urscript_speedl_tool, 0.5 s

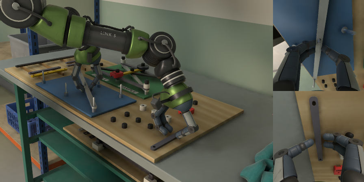R 114 410 713, 0 100 0, -72 0 70, 22, tips 0 -20 129, 12 19 131, -12 19 131. L -161 385 990, -6 100 -1, 95 6 31, 10, tips 0 14 145, 12 -13 146, -12 -13 146. Base. Camera 429, 1 37 93, 100 -4 0

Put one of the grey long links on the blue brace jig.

speedl(in_tool([0.001, 0.001, 0.006, 0.00, 0.00, 0.00]), a=5) # right
rq_move(224) # right
set_thumb([0.000, 0.010, 0.000]) # right
set_index([0.000, -0.010, 0.000]) # right
set_middle([0.000, -0.010, 0.000]) # right
speedl(in_tool([0.001, 0.001, 0.003, 0.00, 0.00, 0.00]), a=5) # left
rq_move(255) # left
set_thumb([0.000, 0.000, 0.000]) # left
set_index([0.000, 0.000, 0.000]) # left
set_middle([0.000, 0.000, 0.000]) # left
set_base([0.000, 0.000, 0.000])
